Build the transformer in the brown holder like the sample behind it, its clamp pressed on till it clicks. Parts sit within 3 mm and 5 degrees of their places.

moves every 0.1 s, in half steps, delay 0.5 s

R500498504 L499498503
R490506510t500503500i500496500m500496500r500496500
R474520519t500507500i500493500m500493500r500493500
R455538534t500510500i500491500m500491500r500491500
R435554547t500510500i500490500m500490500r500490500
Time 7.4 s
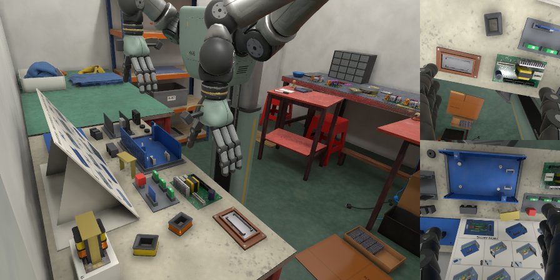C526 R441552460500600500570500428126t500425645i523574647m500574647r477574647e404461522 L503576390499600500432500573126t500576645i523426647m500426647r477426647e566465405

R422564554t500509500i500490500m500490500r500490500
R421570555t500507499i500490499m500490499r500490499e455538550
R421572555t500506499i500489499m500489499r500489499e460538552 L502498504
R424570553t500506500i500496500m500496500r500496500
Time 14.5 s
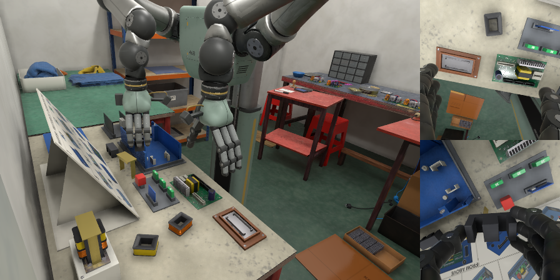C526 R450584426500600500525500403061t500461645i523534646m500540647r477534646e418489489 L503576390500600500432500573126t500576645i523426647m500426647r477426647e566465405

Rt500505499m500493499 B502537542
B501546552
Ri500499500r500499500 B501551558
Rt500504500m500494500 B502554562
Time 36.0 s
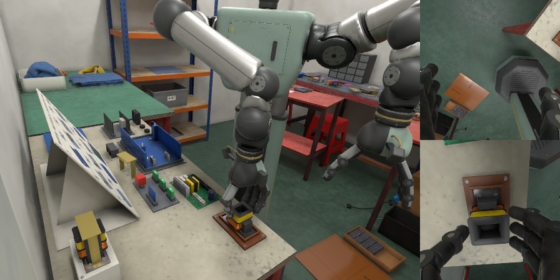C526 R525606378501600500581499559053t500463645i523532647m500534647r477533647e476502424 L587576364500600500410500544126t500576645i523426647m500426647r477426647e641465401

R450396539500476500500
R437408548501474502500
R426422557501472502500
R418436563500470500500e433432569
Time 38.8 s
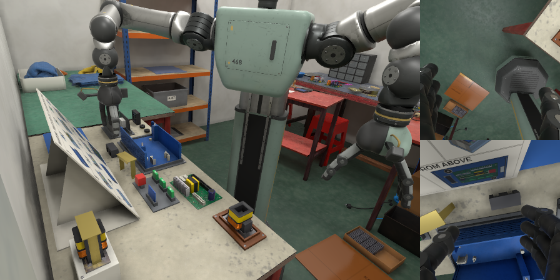C526 R418594460501600500449500586081t500450645i523548647m500548647r477548647e406502527 L587576365500600500410500544126t500576645i523426647m500426647r477426647e642465401

hold
hold
hold
hold
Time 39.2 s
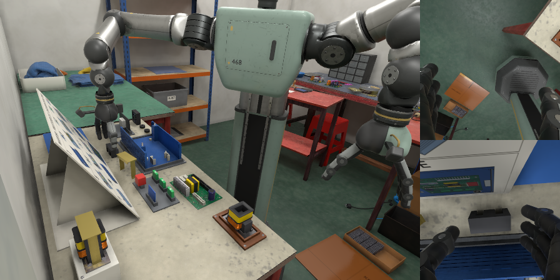C526 R413609464500600500440500580081t500450645i523548647m500548647r477548647e406511531 L587576365500600500410500544126t500576645i523426647m500426647r477426647e641465401

R503498501
R504498498500500500500
hold
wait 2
R506510506t500503500
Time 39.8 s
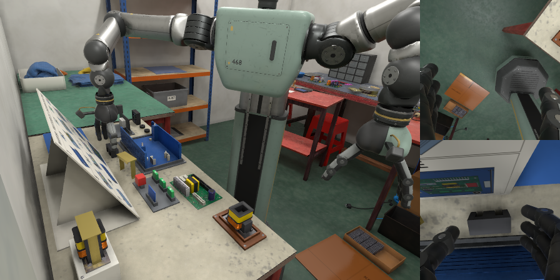C526 R413609464500600500440500580081t500450645i523548647m500548647r477548647e406512532 L587576365500600500410500544126t500576645i523426647m500426647r477426647e641465401

R509522509i500499500m500499500r500499500
R506528506t500504500i500496500m500496500r500496500
R501524502t500504500i500498500m500498500r500498500
R501516502t500499500i500500499
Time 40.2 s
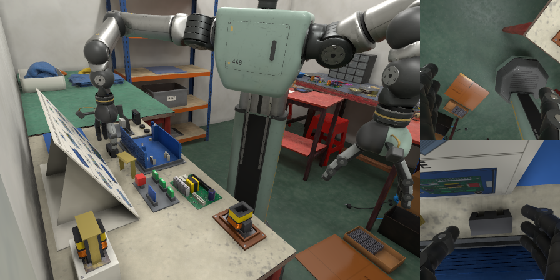C526 R413609463500600500440500580081t500450645i523548647m500548647r477548647e406512531 L587576365500600500410500544126t500576645i523426647m500426647r477426647e641465401

R503506501t500502500i500498500m500497500r500497500
Rt500505500i500495500m500494500r500494500
Rt500509500m500495500r500495500
Rt500503500i500495500m500495500r500495500
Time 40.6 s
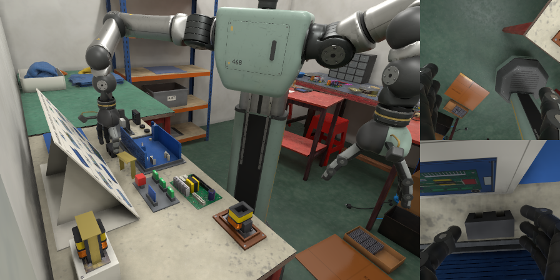C526 R414614464500600500440500580076t500453645i523546647m500547647r477547647e406512531 L587576365500600500410500544126t500576645i523426647m500426647r477426647e641465401

Rt500504500i500495500m500495500r500495500
Rt500503500i500495500
Rt500508499
R501496502t500516497i500494499m500492499r500494499
